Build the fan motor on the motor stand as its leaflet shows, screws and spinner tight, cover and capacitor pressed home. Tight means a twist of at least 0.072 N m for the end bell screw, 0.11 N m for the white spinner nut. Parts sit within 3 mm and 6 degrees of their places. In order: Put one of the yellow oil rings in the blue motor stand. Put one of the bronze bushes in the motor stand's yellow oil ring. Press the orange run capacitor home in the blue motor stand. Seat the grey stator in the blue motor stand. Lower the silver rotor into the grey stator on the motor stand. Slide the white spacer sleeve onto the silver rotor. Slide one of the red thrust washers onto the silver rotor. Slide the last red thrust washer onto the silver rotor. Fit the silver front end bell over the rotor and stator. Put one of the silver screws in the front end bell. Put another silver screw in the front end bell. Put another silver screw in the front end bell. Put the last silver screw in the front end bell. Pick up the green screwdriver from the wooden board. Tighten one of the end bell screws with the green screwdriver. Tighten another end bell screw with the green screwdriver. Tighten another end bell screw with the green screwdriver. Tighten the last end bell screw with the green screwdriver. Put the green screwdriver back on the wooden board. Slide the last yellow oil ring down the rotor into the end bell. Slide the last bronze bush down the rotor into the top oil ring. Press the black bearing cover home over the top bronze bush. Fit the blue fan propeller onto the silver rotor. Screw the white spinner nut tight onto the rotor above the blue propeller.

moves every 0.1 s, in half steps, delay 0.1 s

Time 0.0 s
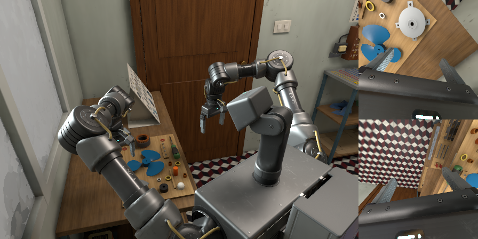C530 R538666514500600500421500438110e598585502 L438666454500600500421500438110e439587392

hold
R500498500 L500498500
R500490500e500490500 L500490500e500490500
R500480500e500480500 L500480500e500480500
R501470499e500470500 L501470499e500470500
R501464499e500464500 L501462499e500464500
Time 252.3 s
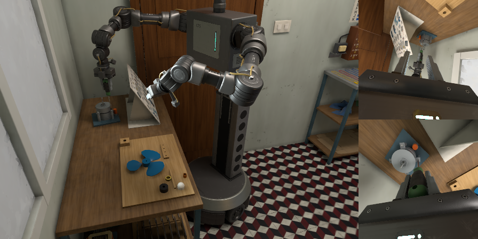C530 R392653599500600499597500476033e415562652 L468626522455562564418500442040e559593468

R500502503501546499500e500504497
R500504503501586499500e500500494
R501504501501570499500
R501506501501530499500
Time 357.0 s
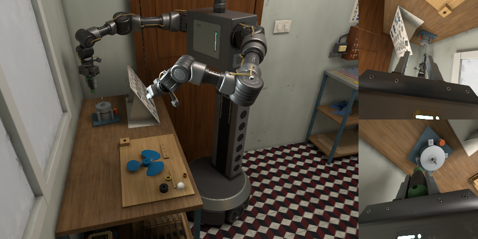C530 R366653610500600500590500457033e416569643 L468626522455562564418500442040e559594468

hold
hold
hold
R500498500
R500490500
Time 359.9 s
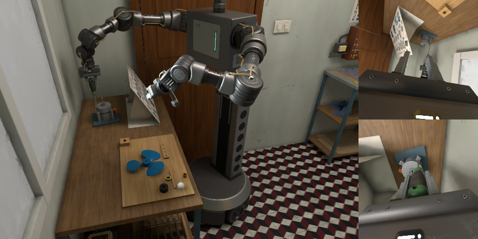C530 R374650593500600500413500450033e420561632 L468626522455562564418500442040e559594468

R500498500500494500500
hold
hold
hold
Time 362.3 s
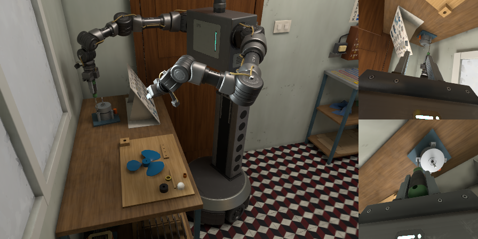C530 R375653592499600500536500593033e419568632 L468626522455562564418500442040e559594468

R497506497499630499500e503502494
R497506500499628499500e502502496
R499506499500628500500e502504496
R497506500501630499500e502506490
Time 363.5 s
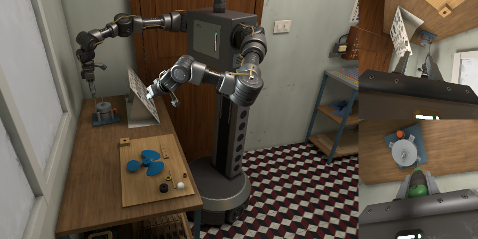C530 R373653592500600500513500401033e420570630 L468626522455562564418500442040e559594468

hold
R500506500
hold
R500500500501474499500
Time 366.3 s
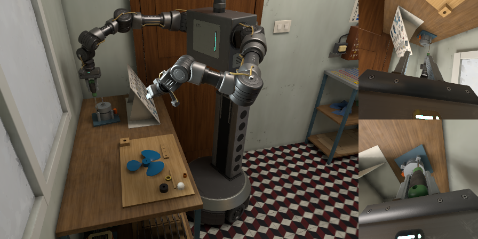C530 R373652593500600500407500464033e419562632 L468626522455562564418500442040e559594468

R501508499500520500500
R503508500500596500500
R501508501499624499500
R501506501499628499500
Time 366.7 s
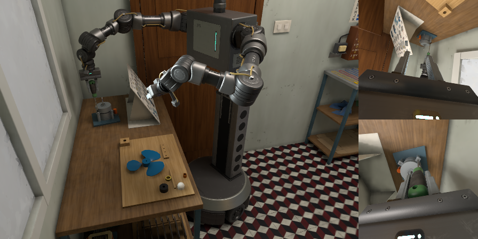C530 R374653593499600501401499483033e419566632 L468626522455562564418500442040e559594468

R503506500499630499500
R503506500500630500500e500512503
R501506499500630500500e499504501
R501506499500628500500e500502500
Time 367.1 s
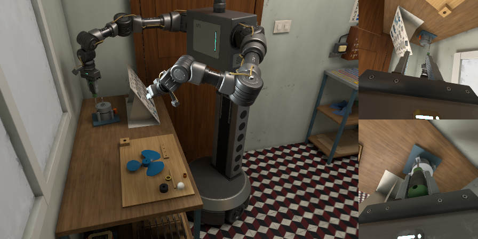C530 R374653593500600500425500566033e419568632 L468626522455562564418500442040e559594468

R500506497500630500500e499502499
R500506497499630499500e500500500
R500506497499630499500
R500506497500630500500e500506497
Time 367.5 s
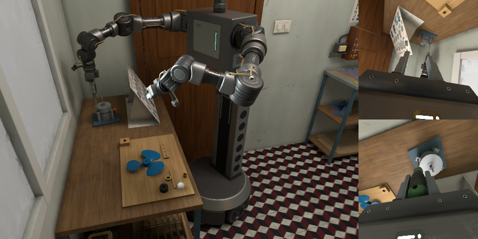C530 R374653593500600500504500600033e419569631 L468626522455562564418500442040e559594468

R500506497500630500500e501502499
R499506499500630500500e503500497
R497506497500628500500e502504493
R496506498499630499500e503506494
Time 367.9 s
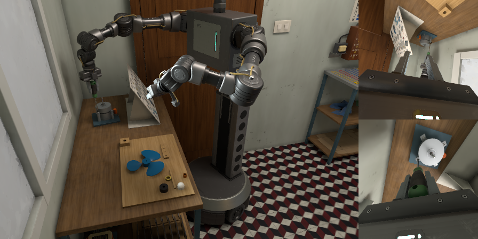C530 R374653592500600500580500560033e419569630 L468626522455562564418500442040e559594468

R497506500500630500500e500502497
R497506500500630500500
R497506500500628500500e502506496
R497506503499630499500e497500503
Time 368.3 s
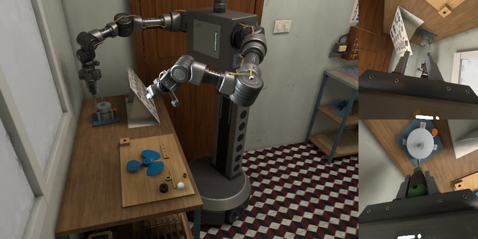C530 R374653592500600500597500474033e420570629 L468626522455562564418500442040e559594468

R497506503499630499500e498498504
R497506503500630500500e500504500
R499506501500630500500e499506501
R500506503500602500500
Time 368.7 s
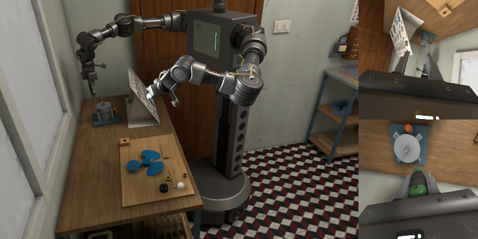C530 R373653592500600500541500409033e420569629 L468626522455562564418500442040e559594468

R500506503500554500500
R499506501499518499500
hold
hold
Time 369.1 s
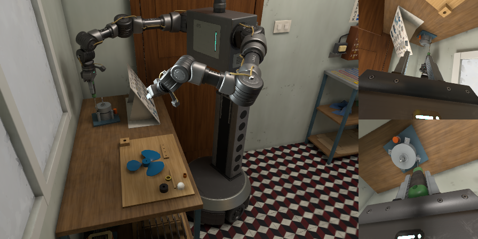C530 R373653592500600500507500400033e420570629 L468626522455562564418500442040e559594468

R501494499500452500500
R500484497500402500500
R500486497500374500500
R503496500500374500500e500468506
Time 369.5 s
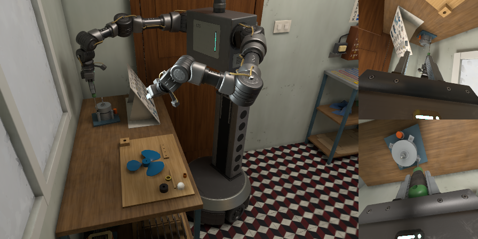C530 R373651592500600500547500412033e420566630 L467626522455562564418500442040e559594468

R504502502500372500500e500478506
R503500500500372500500e500490503
R501500499500372500500e499500501
R501500499500372500500e499500501
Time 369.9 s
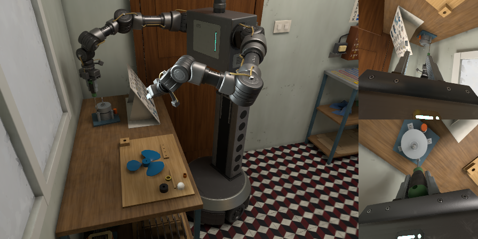C530 R374651592500600500598500482033e420564631 L468626522455562564418500442040e559594468

R503500500500372500500e497498506
R504500502500372500500e500498503
R503498503500374500500e498498504
R501498501500372500500
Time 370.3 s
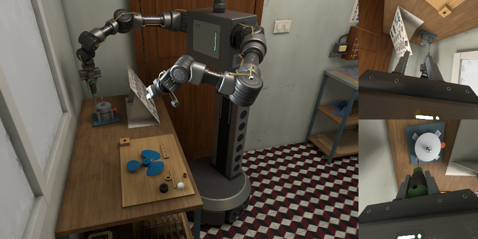C530 R374652592500600500568500573033e420563631 L468626522455562564418500442040e559594468

R501500501500372500500e497500506
R501500501500372500500e497502506
R501500504500372500500e498506504
R500498503500372500500
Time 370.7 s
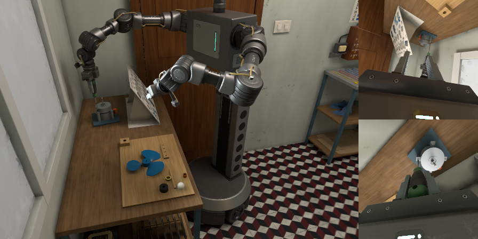C530 R374652593500600500485500599033e419563632 L468626522455562564418500442040e559594468

R500500503500372500500e498498504
R499498501500372500500e500502500
R497500503500372500500e500504500
R497498500499372499500e499498501
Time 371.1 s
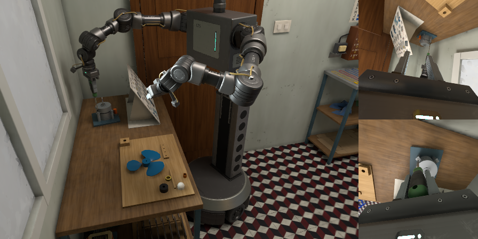C530 R374652593500600500420500560033e419563632 L468626522455562564418500442040e559594468

R499500501500372500500e500502500
R499500501500372500500e502504496
R499504501500374500500e502504496
R499508499500388500500
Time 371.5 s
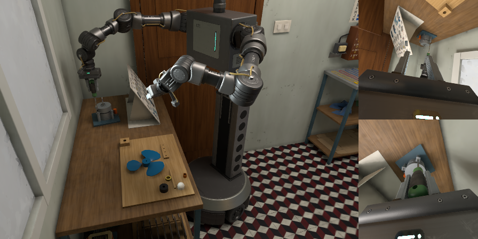C530 R374652593500600500403500476033e419564632 L468626522455562564418500442040e559594468

R500510500500470500500
R503508500500562500500
R503508500499616499500
R501508501499628499500
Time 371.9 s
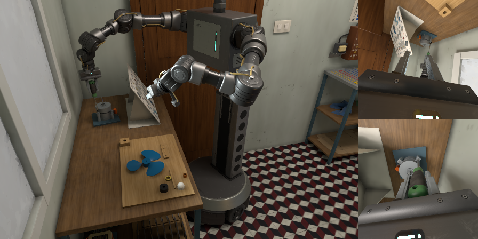C530 R374653593499600501402499483033e419566632 L468626522455562564418500442040e559594468

R501506501499630499500
R503506500500630500500e497516503
R504506499500630500500e500508503
R501506499500630500500e500502500
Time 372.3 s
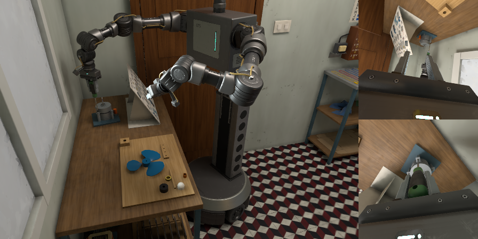C530 R374653593500600500418500557033e419569632 L468626522455562564418500442040e559594468

R501506499499630499500e500500503
R500506497499630499500e500502500
R500506497500630500500e499502499
R500506497500628500500e503502497
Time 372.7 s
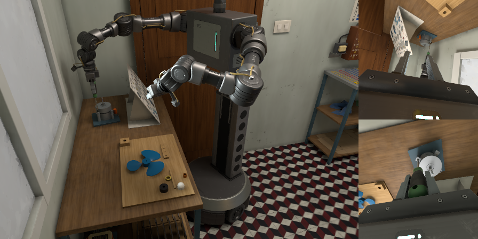C530 R374653593500600500493500600033e419568631 L468626522455562564418500442040e559594468

R500506497500630500500
R497506497499630499500e502506496
R496506498499630499500e503504494
R496506498500628500500e502502493
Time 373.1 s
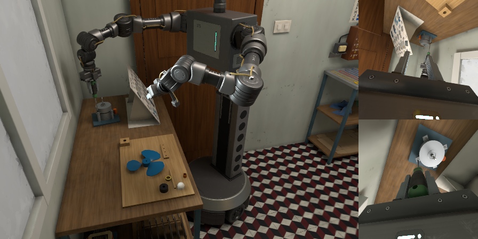C530 R374653592500600500580500560033e420569630 L468626522455562564418500442040e559594468

R499506499500630500500e501504499
R497506500500630500500e500504500
R496506501500630500500e500502497
R496506501500630500500e502504496
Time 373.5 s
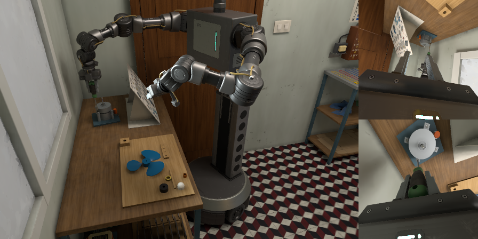C530 R374653592500600500599500485033e420569629 L468626522455562564418500442040e559594468

R497506503500630500500e499502501
R497506503500630500500e497504500
R498506504499630499500e500506506
R500506503499622499500e498508504
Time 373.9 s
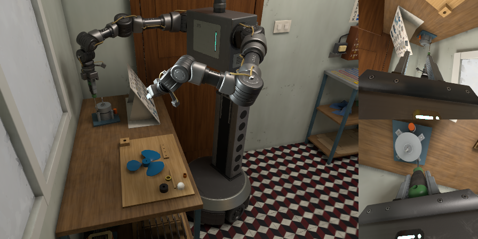C530 R373653592500600500551500414033e420569629 L468626522455562564418500442040e559594468

R500506503500580500500
R500506500500536500500
hold
hold
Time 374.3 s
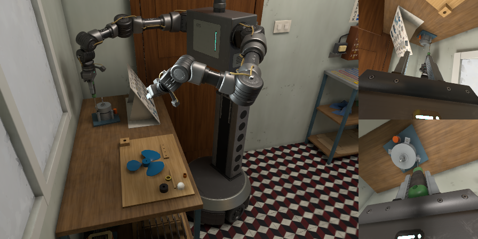C530 R373653592500600500507500400033e420570629 L468626522455562564418500442040e559594468

R500494500499450499500
R499484499499400499500e497468508
R500486497499374499500e500460506
R504494499500374500500e501476501
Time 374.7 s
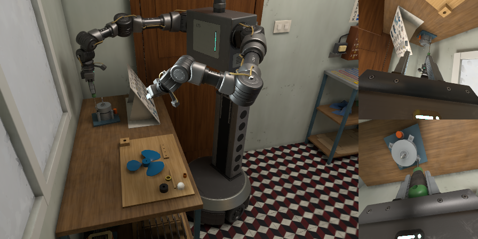C530 R373652592500600500548500412033e420565630 L467626522455562564418500442040e559594468

R504502499500374500500
R503502500500372500500e499498501
R501502501500372500500
R501500501499372501500e500500506
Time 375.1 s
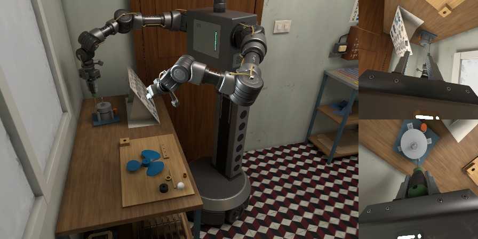C530 R374652592501600500600499493033e420564630 L468626522455562564418500442040e559594468

R503498500499372501500e498500507
R504500502500372500500e497504503
R503498500501372501500
R501498501500372500500e500494500
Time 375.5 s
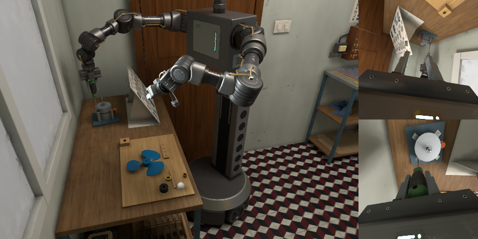C530 R374652592500600500576500565033e420563631 L468626522455562564418500442040e559593468

R503500503500370500500e497498508
R501500504500372500500e495504510
R500498503500372500500
R500500503500372500500e500502500
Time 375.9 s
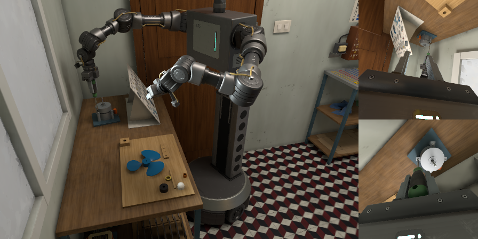C530 R374652593500600500485500599033e419563632 L468626522455562564418500442040e559594468

R500500503500374500500e497502506
R500500503500374500500e498504504
R499498501500372500500e501500499
R497498500499372499500e500502497
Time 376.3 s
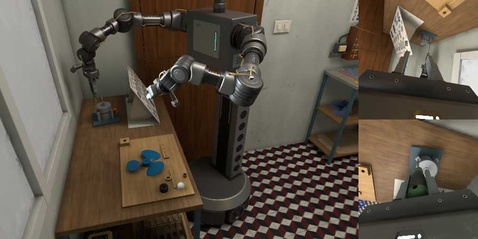C530 R374652593500600500420500560033e419563632 L468626522455562564418500442040e559594468

R497500500499372499500e500502497
R497502500500372500500e499504499
R499504501500372500500
R499506499500390500500
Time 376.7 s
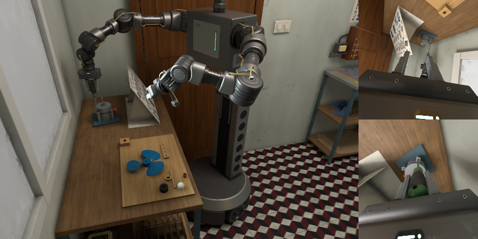C530 R374652593500600500403500475033e419563632 L468626522455562564418500442040e559594468

R500508500500472500500
R501506501500564500500
R501508501500616500500
R501508501499630499500
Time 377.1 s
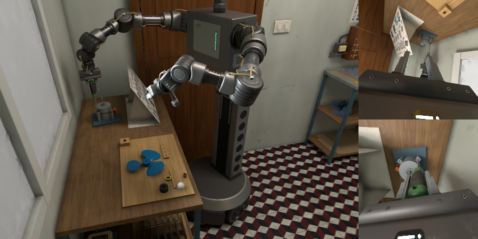C530 R374653593500600500404500471033e420565631 L468626522455562564418500442040e559594468

R503506500499632499500
R503506500500630500500
R503506500500630500500e497510503
R503506500500630500500
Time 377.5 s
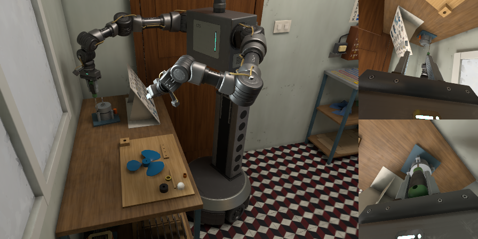C530 R374653593500600501418500557033e419569631 L468626522455562564418500442040e559594468

R501506499500630500500e499502501
R500506497499630499500e500502500
R500506497499630499500e500502500
R500506497500630500500e499500499
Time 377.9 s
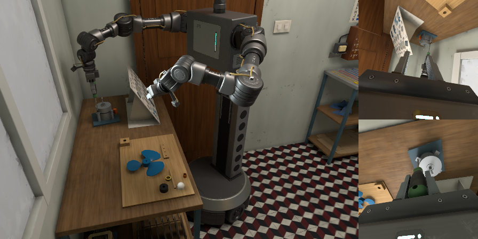C530 R374653593500600500504500600033e419569631 L468626522455562564418500442040e559594468

R500506497500630500500
R499506496500630500500e500506494
R497506497500630500500e500502494
R497506497500630500500
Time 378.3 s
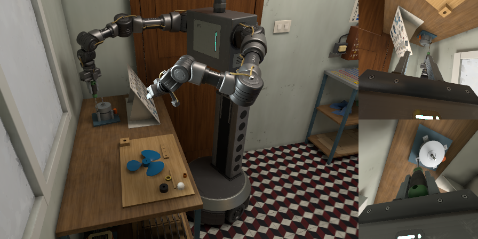C530 R374653592500600500573500569033e420569630 L468626522455562564418500442040e559594468

R497506500500632500500e500506497
R497506500497630500500e498500504
R496506501499630501500e497500506
R496506501500630500500e500502497
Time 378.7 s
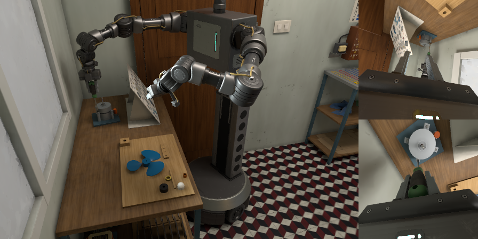C530 R374653592500600500599500486033e420569629 L468626522455562564418500442040e559593468

R497506503499630499500e500506503
R499506501500630500500e498504504
R497506503500630500500e500504500
R498506504500620500500
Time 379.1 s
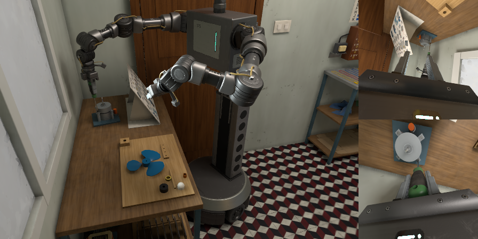C530 R373653592500600501541501409033e420570629 L468626522455562564418500442040e559594468

R500506503499580499500
hold
hold
R500506500500502500500
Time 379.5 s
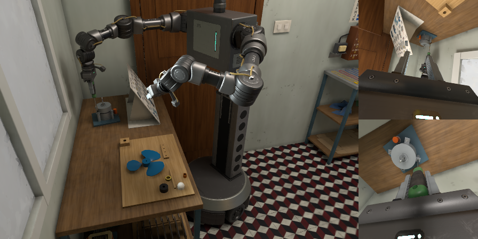C530 R373653592500600500507500400033e420571629 L468626522455562564418500442040e559594468

hold
hold
hold
R500494500499450499500e501482507
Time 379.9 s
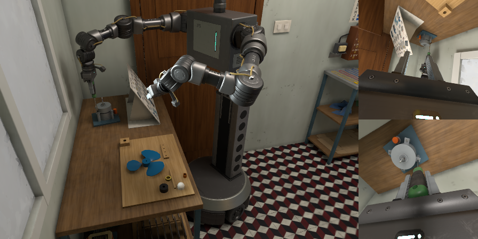C530 R373653592500600500506500400033e420571629 L468626522455562564418500442040e559594468

R499484499499400499500
R501486499500374500500
R503496497500372500500
R504502499500374500500
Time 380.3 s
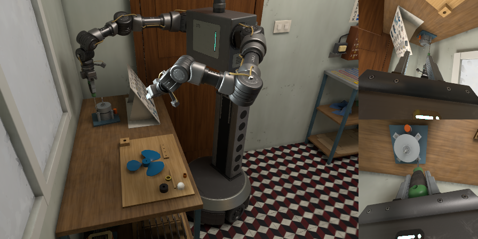C530 R373652592500600500574500433033e420566630 L468626522455562564418500442040e559594468

R501500499500372500500e499490501
R501500501500372500500
R501500501500372500500e497498506
R504500502500374500500e498500504
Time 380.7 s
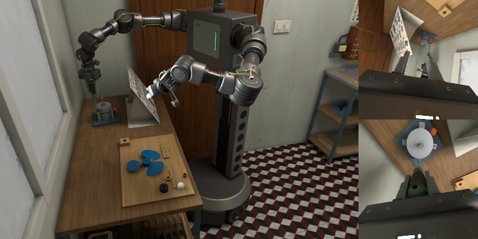C530 R374652592500600500599500516033e420564630 L468626522455562564418500442040e559594468

R504500502500374500500e498500504
R501498501500372500500e497496506
R501498501500372500500e497500506
R501498501500372500500
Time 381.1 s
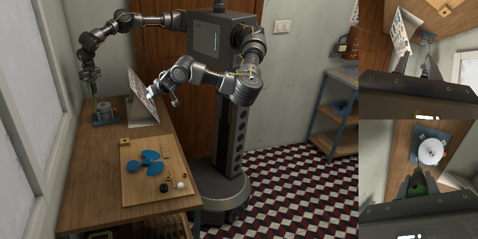C530 R374652592500600500550500587033e420564631 L468626522455562564418500442040e559594468

R501500501500372500500e497500506
R500500503500372500500e497502506
R501500504500374500500e497502508
R500498503500370500500e498500504
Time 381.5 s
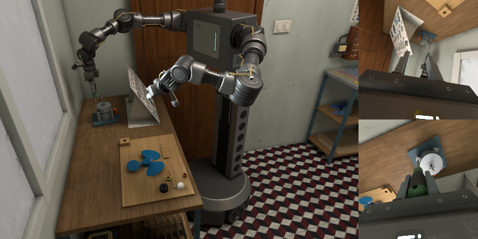C530 R374652593500600500464500593033e419563632 L468626522455562564418500442040e559594468

R499498501499372499500
R499500501499374499500e500500500
R499500501500372500500e499500501
R499500501500372500500e500504497
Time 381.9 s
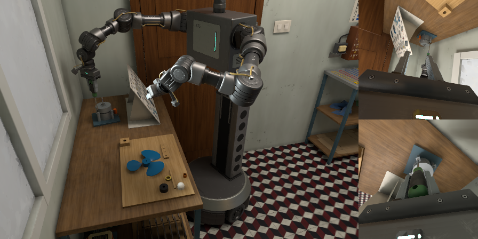C530 R374652593500600500405500531033e419563632 L468626522455562564418500442040e559594468

R496500501500372500500e502504493
R497504500500372500500e500504497
R499508499500388500500
R500508500500472500500
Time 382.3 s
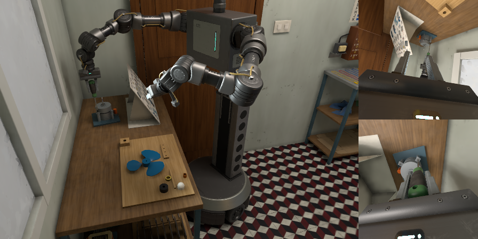C530 R373653593500600500415500448033e420564631 L468626522455562564418500442040e559594468

R503508500500562500500
R504508502500616500500
R501508501499628499500
R501506501499630499500
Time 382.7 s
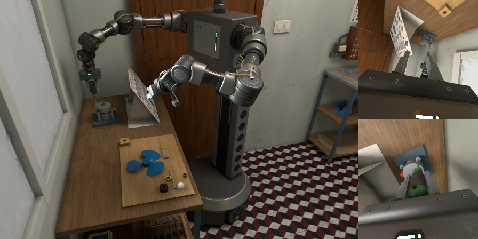C530 R374653593500600500401500517033e419567632 L468626522455562564418500442040e559594468

R503506500500628500500e497514503
R504506499500628500500
R501506499500628500500e497502500
R501506499499630499500e501502501
